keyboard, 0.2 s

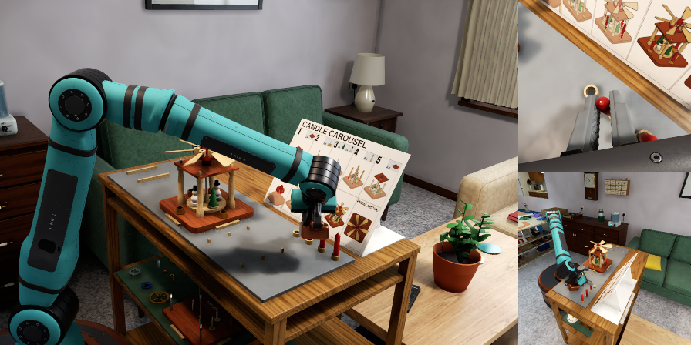R 157 584 1180, 0 77 64, 100 0 0, 13. Base. Camera 675, 1 36 93, 100 -4 0

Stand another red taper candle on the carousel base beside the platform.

> a36 r9 w16 q9 x6
